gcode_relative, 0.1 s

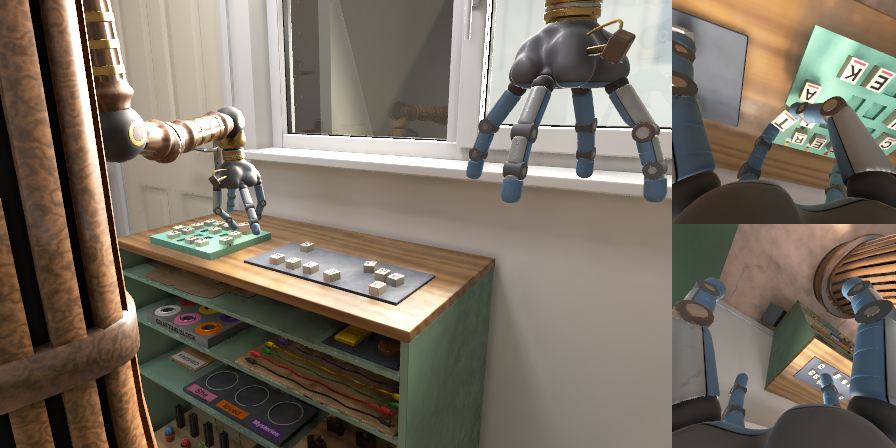R 416 -417 320, 0 0 -100, 0 100 0, 195, tips 0 -110 179, 109 0 179, 0 109 179, -109 0 179. L 494 458 79, 6 -2 -100, -95 29 -6, 29, tips 0 24 178, 136 0 165, 0 -24 179, -141 0 162. Base. Camera -180 -648 419, 66 70 -26, 73 -69 -1

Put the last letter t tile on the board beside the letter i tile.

T2 G91 G1 X-2.7 Y23.2 Z-1.2 A-0.3 B-0.5 C6.5 S14.3
